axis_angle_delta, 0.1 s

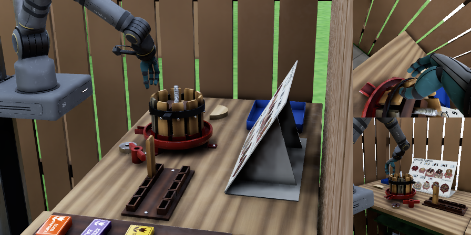R 450 39 200, 1 -3 -100, 6 100 -3, 38, tips 13 14 104, 20 64 106, 5 64 105. Base. Camera 983 -1474 670, -27 90 -35, 96 27 -4

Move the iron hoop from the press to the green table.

position: 4.7 4.5 2.1; rotation: -0.59 -0.46 0.66 1.5; gripper: 3.7; thumb: 0.0 0.0 0.0; index: 0.0 0.0 0.0; middle: 0.0 0.0 0.0
base: 0.0 0.0 0.0
